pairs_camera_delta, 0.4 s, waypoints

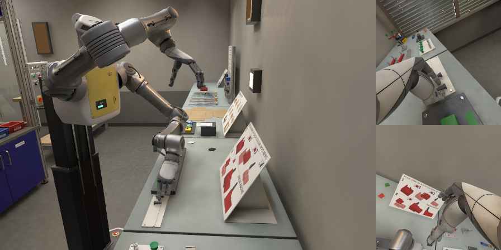R -9 -167 1008, 2 95 30, 95 7 -31, 104, tips 9 -10 133, 25 112 135, 7 113 135, -11 113 131. L -118 300 1070, -18 95 27, 8 -26 96, 10, tips 16 -32 134, 17 -69 136, 7 -47 80, -11 -44 71. Base. Camera 1475, -3 -95 -30

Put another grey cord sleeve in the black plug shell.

R: position x=+0 y=+0 z=+0 | L: position x=+1 y=+1 z=+1 rotation rx=-0.1 ry=+0.0 rz=-0.1 grip=-6 thumb thumb_x=+0 thumb_y=-4 thumb_z=+1 index index_x=+0 index_y=+6 index_z=+0 middle middle_x=+0 middle_y=+0 middle_z=+0 ring ring_x=+0 ring_y=+0 ring_z=+0 | base forward=+0 left=+0 turn_left=+0.0
